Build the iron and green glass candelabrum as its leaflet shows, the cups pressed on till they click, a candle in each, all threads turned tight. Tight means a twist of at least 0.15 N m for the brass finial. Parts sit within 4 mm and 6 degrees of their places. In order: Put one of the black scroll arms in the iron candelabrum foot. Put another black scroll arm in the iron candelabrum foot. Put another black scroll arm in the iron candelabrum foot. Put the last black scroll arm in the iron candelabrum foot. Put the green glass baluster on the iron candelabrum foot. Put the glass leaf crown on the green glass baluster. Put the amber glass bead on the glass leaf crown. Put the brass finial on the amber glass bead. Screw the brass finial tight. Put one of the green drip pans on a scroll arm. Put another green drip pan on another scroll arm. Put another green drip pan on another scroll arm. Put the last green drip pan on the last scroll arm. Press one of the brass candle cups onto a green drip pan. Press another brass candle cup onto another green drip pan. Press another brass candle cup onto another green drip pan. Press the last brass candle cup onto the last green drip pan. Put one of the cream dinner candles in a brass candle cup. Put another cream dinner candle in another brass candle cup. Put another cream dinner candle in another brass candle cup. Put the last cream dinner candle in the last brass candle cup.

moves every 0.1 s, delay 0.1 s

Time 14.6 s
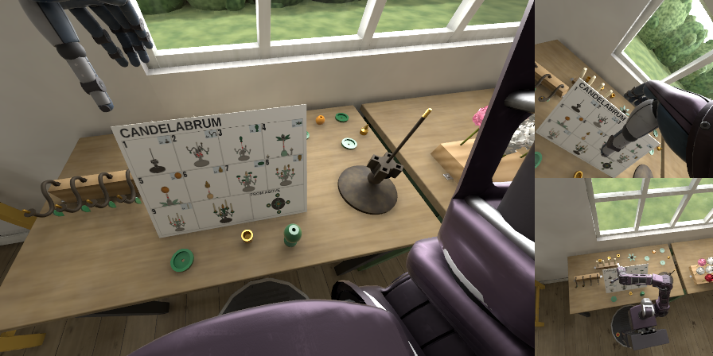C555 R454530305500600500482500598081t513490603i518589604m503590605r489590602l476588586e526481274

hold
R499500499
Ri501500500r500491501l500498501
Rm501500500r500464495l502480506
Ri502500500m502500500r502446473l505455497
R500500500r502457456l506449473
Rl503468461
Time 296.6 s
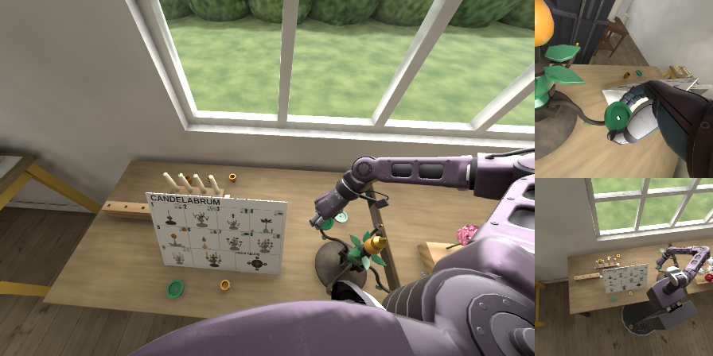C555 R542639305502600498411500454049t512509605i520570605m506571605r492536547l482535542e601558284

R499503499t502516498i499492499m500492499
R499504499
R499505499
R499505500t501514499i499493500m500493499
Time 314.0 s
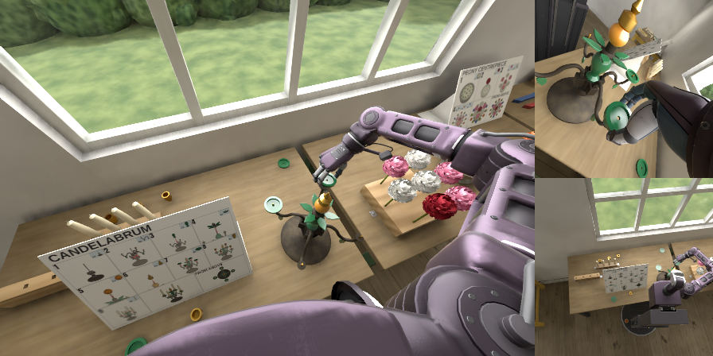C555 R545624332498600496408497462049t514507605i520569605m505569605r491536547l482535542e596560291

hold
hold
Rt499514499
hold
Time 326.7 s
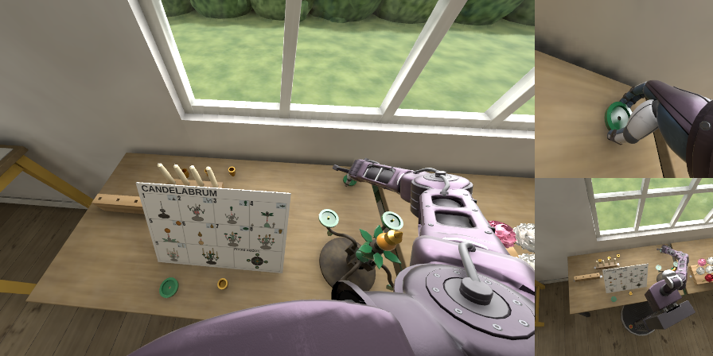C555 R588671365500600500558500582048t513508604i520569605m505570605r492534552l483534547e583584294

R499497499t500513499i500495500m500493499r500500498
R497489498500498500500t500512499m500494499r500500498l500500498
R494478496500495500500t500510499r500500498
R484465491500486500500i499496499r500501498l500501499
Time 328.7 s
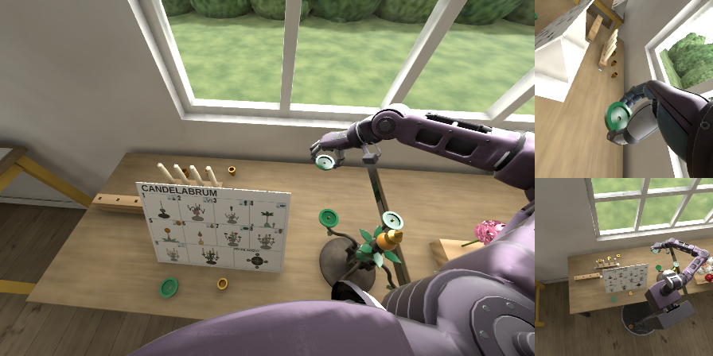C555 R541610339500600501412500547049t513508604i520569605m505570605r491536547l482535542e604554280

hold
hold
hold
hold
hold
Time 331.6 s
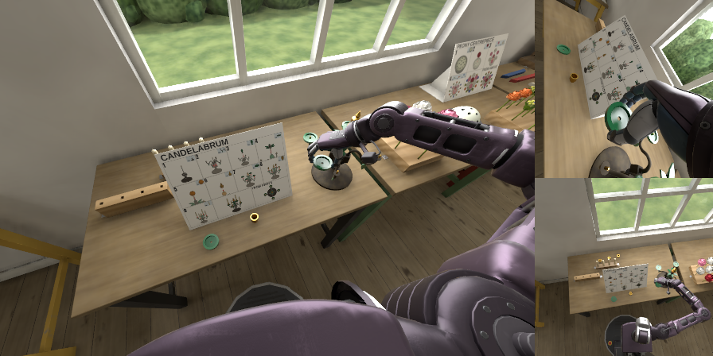C555 R539609339500600501410500545049t513508604i520569605m505570605r491536547l482535542e604554282

hold
hold
hold
R504496500500496500500t501510500
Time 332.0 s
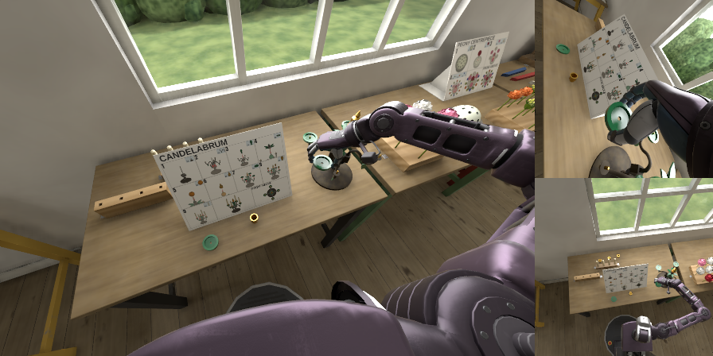C555 R539609338500600500411500545049t512508604i520569605m505570605r491536547l482535542e603553281

R512495503500491500500
R522497507500483500500
R526500509500477499500t501513499i500495500
R527502509500473500500t501516499i500493500m499492499
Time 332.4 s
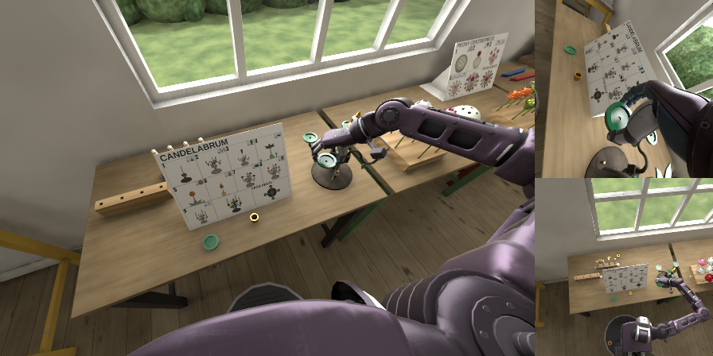C555 R543608340500600500406500534049t513508605i520569605m505570605r491536547l482535542e603553281

R525504508500473500500
R523505507500476500500
R519506506500480500500t501515498
R515507504500485499500
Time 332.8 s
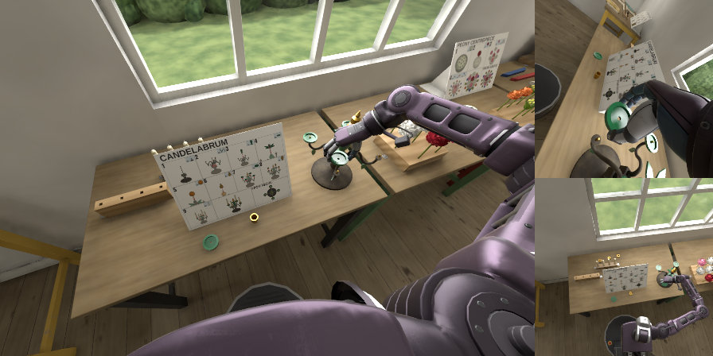C555 R553609343500600500400500501048t513509605i520569605m505570605r491536547l482535542e601555285

R510508503500490499500
R505505501
Rt500512499i499494500
Rt500511499i499495500m501493499
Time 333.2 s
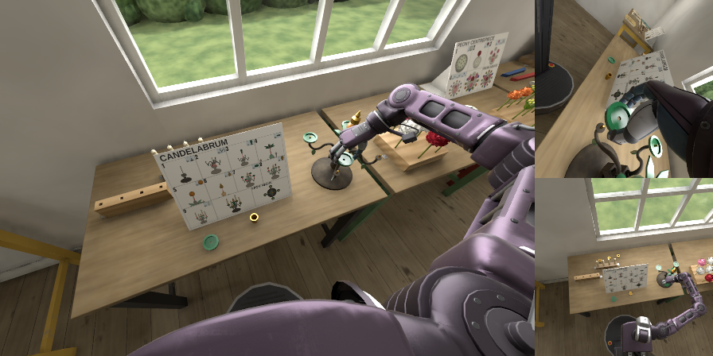C555 R558612344500600500401500486048t513509605i520569605m505570605r491536547l482535542e598557288

Rt500510499m501494499
R499500499
Ri499496499
Rt500512499i499495499
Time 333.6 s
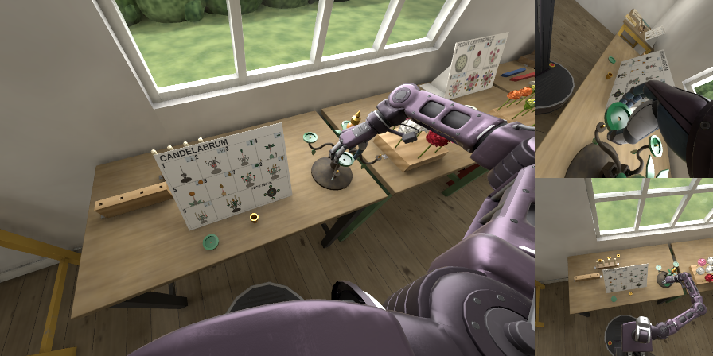C555 R558612344500600500401500486049t513508604i520569606m506570605r491536547l482535542e598557288

R499499499m500493499
hold
hold
hold
R499507499502500500500
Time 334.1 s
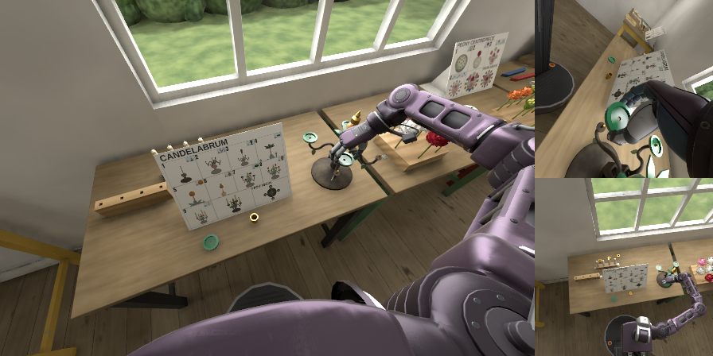C555 R558612344500600500401500486049t513508604i520569605m506570605r491536547l482535542e598557288

R499516499503500500500
R499523499504500500500
R499526499504500500500
R498522500503500500500
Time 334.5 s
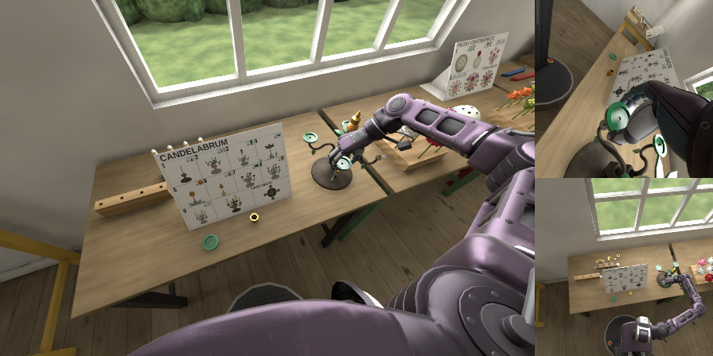C555 R558617344500600503401501486049t513508604i520569605m506570605r491536547l482535542e598558288

R499516500e498503502
R499508500
hold
hold
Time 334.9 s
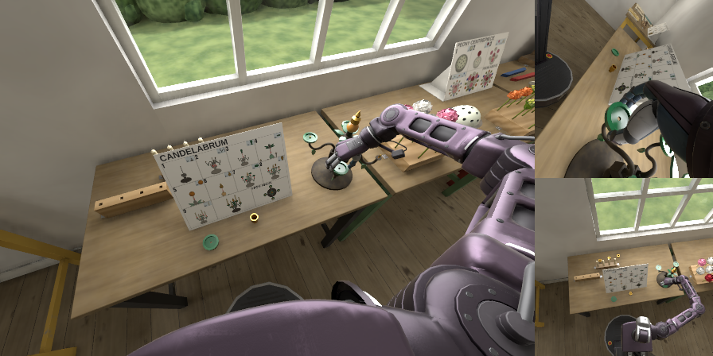C555 R558624345500600505401501486049t513508604i520569605m506570605r491536547l482535542e598560288

hold
R499501499
R499503499
R499504499
R499505499
R499505499
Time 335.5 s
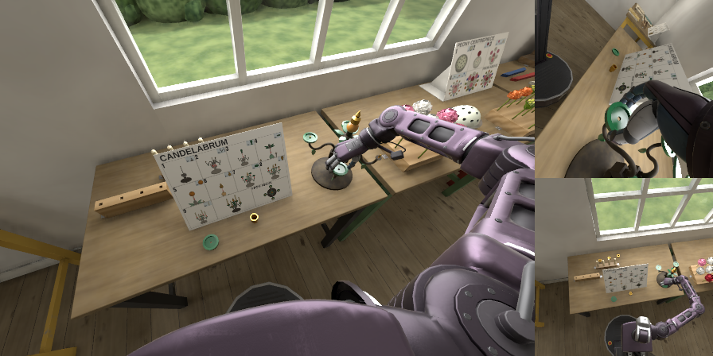C555 R558625345500600505401501486049t513508604i520569605m506570605r491536547l482535542e597560289

R499505499
R499505499
R499505499
R499505499
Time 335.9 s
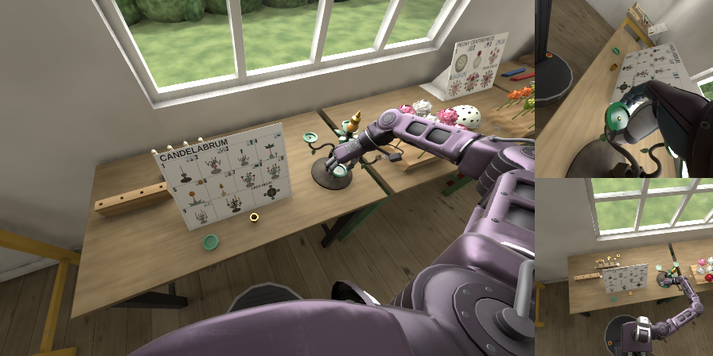C555 R558628345500600505401501486049t513508604i520569605m506570605r491536547l482535542e597561289

R499505500
R499505500
R499505500
R499504499
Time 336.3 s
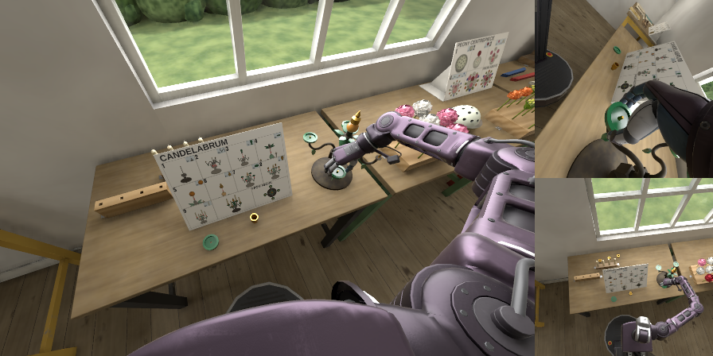C555 R558630345500600505401501486049t513508604i520569605m506570605r491536547l482535542e596562289

R499499499
Rt501512499
hold
hold
